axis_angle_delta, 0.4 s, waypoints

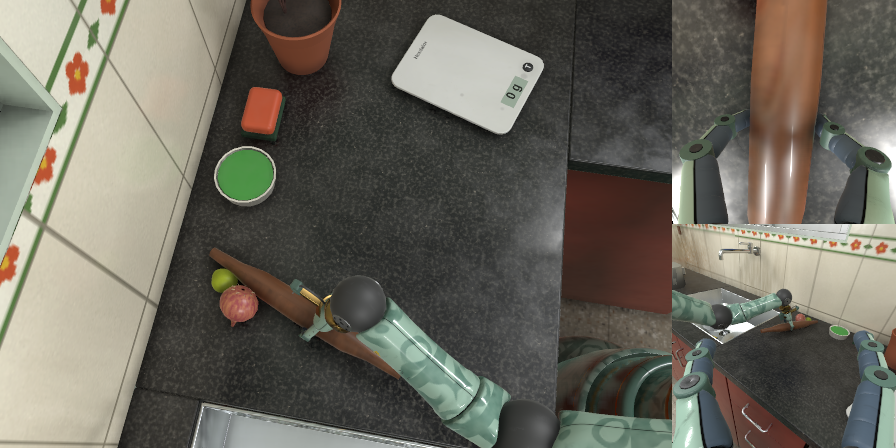R 331 -68 1179, 18 98 -7, 97 -16 17, 83, tips 0 -50 96, 0 49 97. L 479 450 877, 29 24 -93, 38 -92 -12, 34, tips 0 22 96, 0 -23 96. Camera 296 502 1733, 31 -17 -93, -57 -82 -4

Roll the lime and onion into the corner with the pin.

right position: 0.0 0.0 0.0; rotation: 0.58 -0.82 0.03 0.1
left position: -0.5 1.8 0.0; rotation: -0.21 -0.13 0.97 4.1; gripper: 1.9; thumb: 0.0 -3.6 -2.4; index: 0.0 4.6 -4.1
